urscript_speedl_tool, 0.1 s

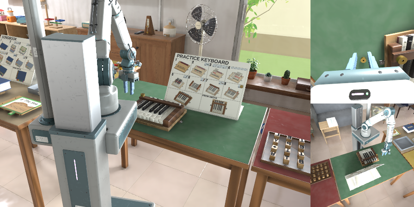R -140 591 1395, 0 100 -1, 83 -1 -56, 32. Base. Camera 1431, 1 43 90, 100 -2 0

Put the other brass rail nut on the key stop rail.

speedl(in_tool([-0.085, 0.005, 0.031, 0.00, 0.00, 0.00]), a=5)
rq_move(167)
set_base([0.000, 0.000, 0.00])
